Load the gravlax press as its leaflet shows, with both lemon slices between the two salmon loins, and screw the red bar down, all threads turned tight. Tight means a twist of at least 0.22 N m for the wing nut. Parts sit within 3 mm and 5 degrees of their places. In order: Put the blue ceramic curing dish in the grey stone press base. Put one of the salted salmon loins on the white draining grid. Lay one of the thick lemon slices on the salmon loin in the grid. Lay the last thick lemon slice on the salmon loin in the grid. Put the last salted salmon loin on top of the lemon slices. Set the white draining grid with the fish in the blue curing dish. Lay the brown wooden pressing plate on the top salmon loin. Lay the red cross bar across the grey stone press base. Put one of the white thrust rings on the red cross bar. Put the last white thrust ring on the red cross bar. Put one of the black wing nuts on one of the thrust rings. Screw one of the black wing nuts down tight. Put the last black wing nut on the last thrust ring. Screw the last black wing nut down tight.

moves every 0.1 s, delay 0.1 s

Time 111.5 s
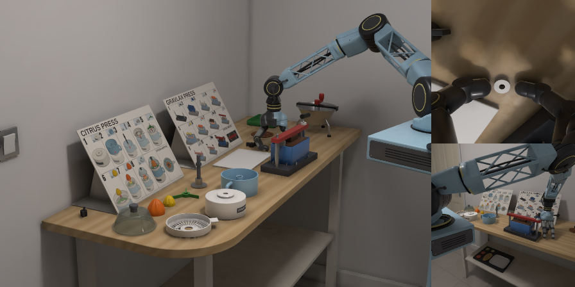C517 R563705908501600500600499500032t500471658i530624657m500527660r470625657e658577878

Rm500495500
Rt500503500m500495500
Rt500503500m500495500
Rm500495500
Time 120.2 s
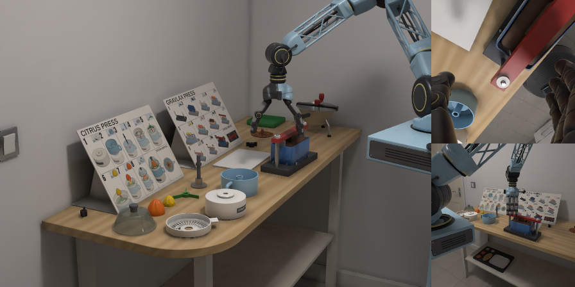C517 R559661840500600501600500503150t500411676i530586678m500585678r470586678e658533853

R491486543508492509500t500510500i500490500m500489500r500490500
R493489541510489509500t500508500i500490500m500490500r500489500
R492492537512487509500t500507500i500489500m500490500r500489500
R492495536513487508500t500506499i500489500m500489500r500489500
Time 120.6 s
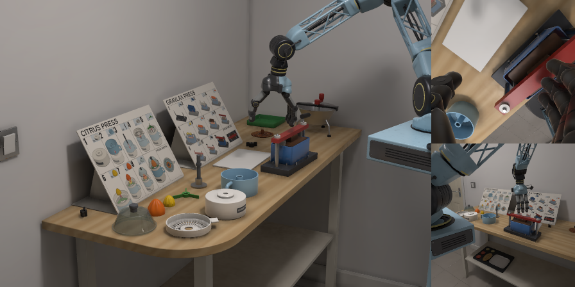C517 R556656857489599510598510515125t500423677i530573678m500572678r470573678e665532854

R493497536513487506500t500507499i500489500m500489500r500489500
R493499537513486504500t500508499i500489500m500489500r500489500
R492503540512485502500t500509500i500488500m500489500r500489500
R490505542509485498500t500509500i500488500m500488500r500488500
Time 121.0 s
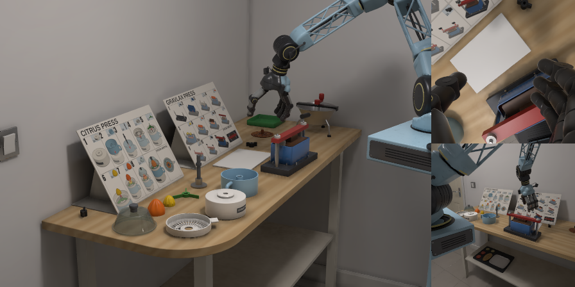C517 R552654876476594525591513540102t500432676i530558678m500557678r470558678e668531854

R489508543506485494500t500510500i500488500m500488500r500488500
R489511541502485491500t500510500i500489500m500488500r500488500
R490513538499486489500t500510500i500489500m500488500r500488500
R491515535497487488500t500510500i500488500m500488500r500488500
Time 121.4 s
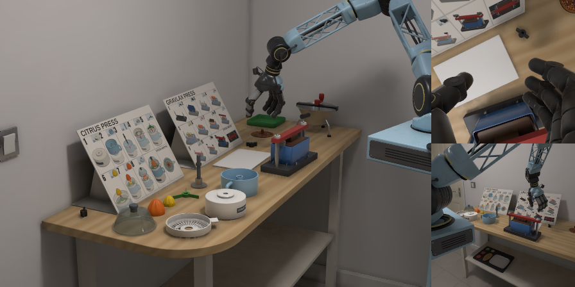C517 R548657892479594526582502558081t500441676i530546678m500545678r470546678e666541862

R490518534495488487500t500510500i500488500m500488500r500488500
R490522535494488487500t500511500i500489500m500495500r500490500
R490527536493490488500t500512500i500495500m500495500r500495500
R490530535492494490500t500512500i500496500m500497500r500496500
